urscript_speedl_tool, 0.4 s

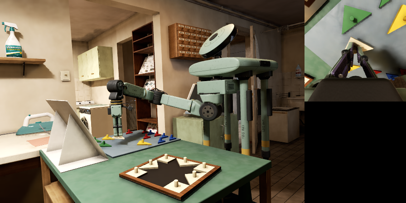R -192 222 1073, 0 100 0, -8 0 100, 9. Base. Camera 294, 0 6 100, 100 5 0

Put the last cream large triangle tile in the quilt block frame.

speedl(in_tool([-0.086, -0.241, -0.003, 0.00, -0.01, 1.40]), a=5)
rq_move(255)
set_base([0.000, 0.000, 0.000])
